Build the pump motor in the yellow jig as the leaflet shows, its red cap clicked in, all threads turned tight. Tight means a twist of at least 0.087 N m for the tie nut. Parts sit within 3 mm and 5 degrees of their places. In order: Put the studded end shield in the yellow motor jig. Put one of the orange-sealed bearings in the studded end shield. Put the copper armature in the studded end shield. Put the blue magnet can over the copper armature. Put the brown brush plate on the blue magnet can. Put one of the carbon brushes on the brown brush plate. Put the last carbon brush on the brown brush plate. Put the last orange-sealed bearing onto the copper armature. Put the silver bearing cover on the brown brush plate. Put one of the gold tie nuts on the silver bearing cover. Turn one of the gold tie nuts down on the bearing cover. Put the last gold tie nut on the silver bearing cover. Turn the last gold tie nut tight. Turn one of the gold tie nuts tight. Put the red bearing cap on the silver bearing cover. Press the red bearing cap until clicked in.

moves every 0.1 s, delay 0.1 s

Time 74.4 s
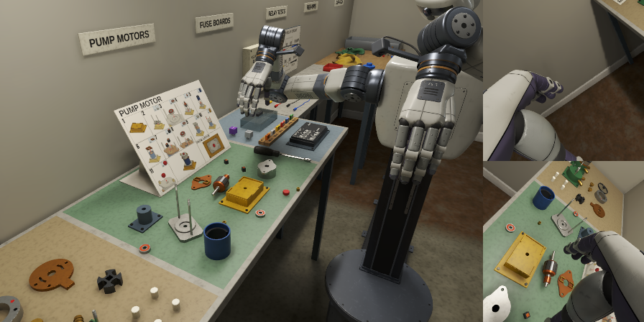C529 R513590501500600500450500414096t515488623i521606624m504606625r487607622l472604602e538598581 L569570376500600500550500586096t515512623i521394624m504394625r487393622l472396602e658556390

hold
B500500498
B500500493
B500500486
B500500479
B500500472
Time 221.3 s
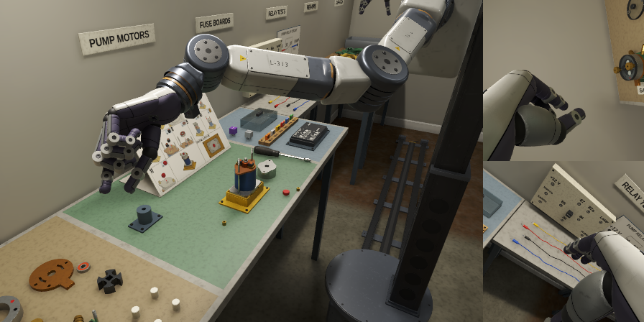C529 R648531648500600500414500551096t515488623i521606624m504606625r487607622l472604602e727538622 L459563346505564423599509514003t545445617i516407627m504447606r490462583l480461567e560543404

Lt499467467i508477482r495420492l483428501
Lt492482483m501486490l493458487
Lt496496498m500509506r500491493l499483488
Lt497506508i502510510m500556521r501522513l501502501
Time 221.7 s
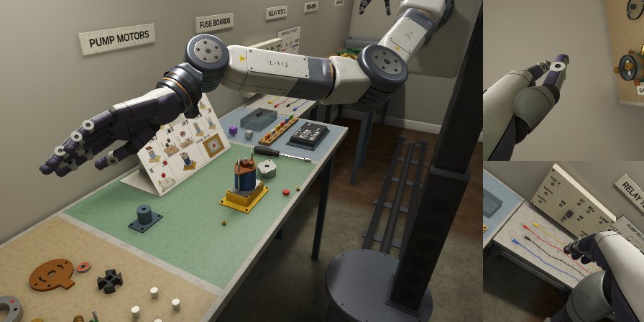C529 R648531648500600500414500551096t515488623i521606624m504606625r487607622l472604602e727538622 L459563346505564423599509514030t559399574i526359601m504350606r483363604l460386593e560543404

Lt493514516i502520516m501597493r505577511l507541513
Lt483519517i502524517m501594454r507600473l516577493
Lt480515511i501517510m498555439r506574445l517572463
Lt484511506i501509504m498514461r503529444l516539454
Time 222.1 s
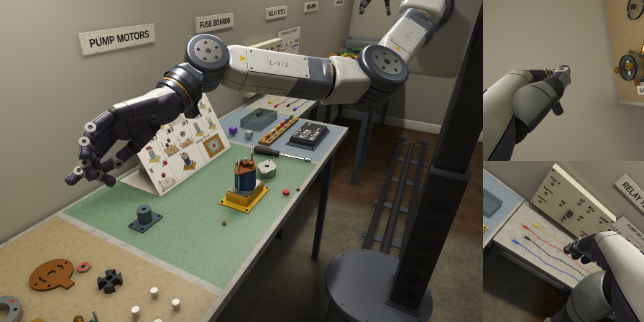C529 R648531648500600500414500551096t515488623i521606624m504606625r487607622l472604602e727538622 L459563346505564423599509514000t549411589i529379617m506447607r487434615l463424604e560543404

Lt491505502i500503501m501500486l508507470
Lt497503501m500499495l500500491
Lt499502500i500500499l500500497 B500500499
Li500497498l500500498 B500501489
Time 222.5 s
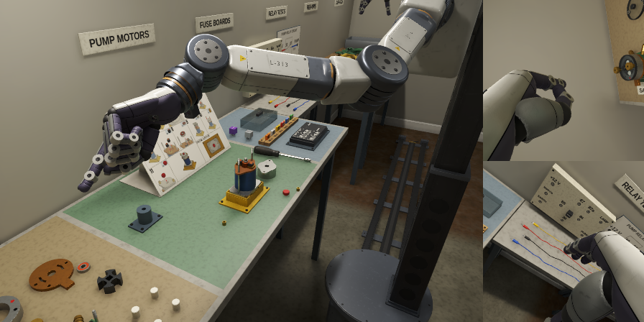C529 R648531648500600500414500551096t515488623i521606624m504606625r487607622l472604602e727538622 L459563346505564423599509514000t533420595i528392623m505460566r490463559l479463558e560543404

Li501497498 B500503472
L500500500i501496498l500500498 B500506453
B500507442
Ll500499499 B499508439
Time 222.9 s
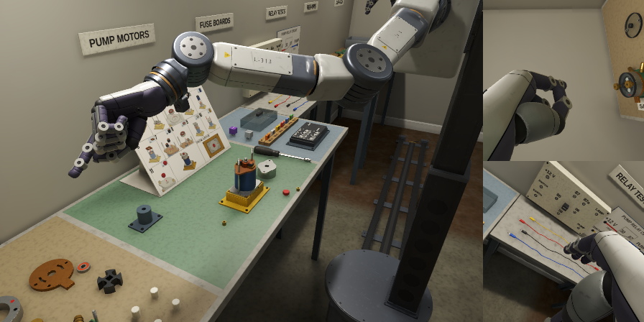C529 R657531647500600500418500557096t515488623i521606624m504606625r487607622l472604602e734538615 L448563358500564423599509507000t533422594i528394624m505459564r490463559l478463556e552543410

B499506447
B499505461
B500502481
hold
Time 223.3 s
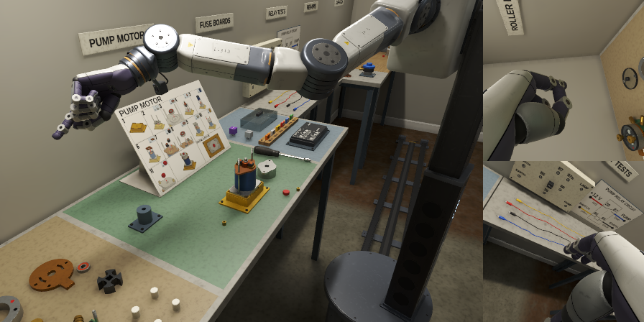C529 R676531642500600500427500569096t515488623i521606624m504606625r487607622l472604602e748538599 L426563389488564424599509492000t533422594i529394624m505459564r490463559l478462555e537543424

hold
hold
hold
hold
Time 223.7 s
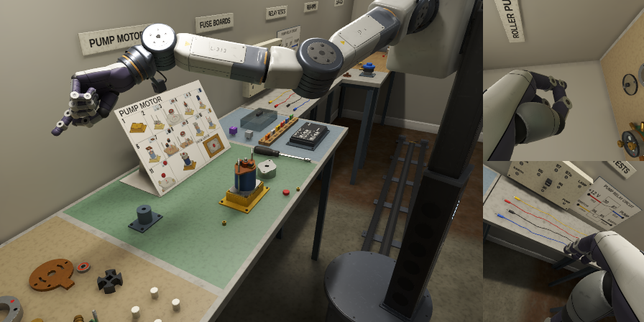C529 R677531642500600500428500569096t515488623i521606624m504606625r487607622l472604602e749538599 L425563390488564424599509491000t533422594i529394624m505459564r490463559l478462555e537543424

hold
hold
hold
R500502500 L500502500
R500505500e500505500 L500505500e500505500
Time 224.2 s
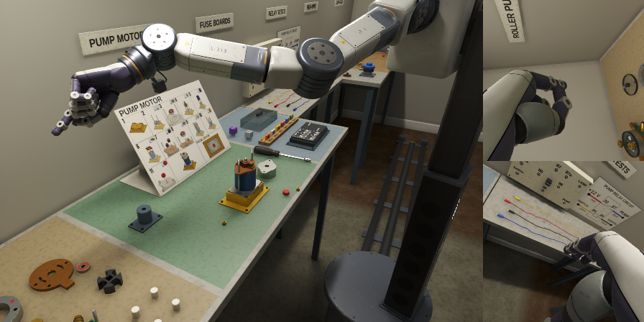C529 R677531642500600500428500569096t515488623i521606624m504606625r487607622l472604602e749538599 L425563390487564424599509491000t533422594i529394624m505459564r490463559l478462555e537543424

R500510500e500511500 L500510500e500511500
R500515500e500516501 L500515500e500516500
R500519500e500520501 L500519500e500520500
R500524500e500523500 L500524500e500523500
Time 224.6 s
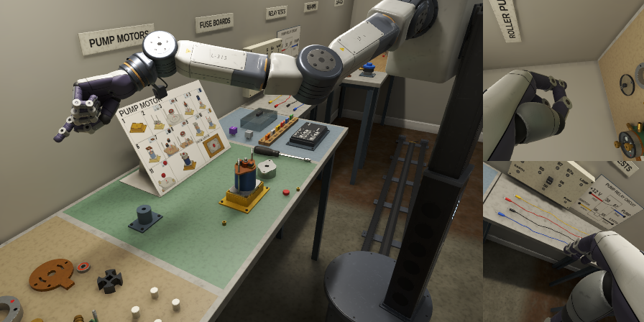C529 R677535642500600500428500569096t515488623i521606624m504606625r487607622l472604602e749542599 L425567390487564424599509491000t533422594i529394624m505459564r490463559l478462555e537546424

R500528500e501526498 L500528500e500526500
R500531500e501528497 L500531500e500527501
R500528500e501527498 L500529500e500526501
R500525500e500525499 L500525500e500525500
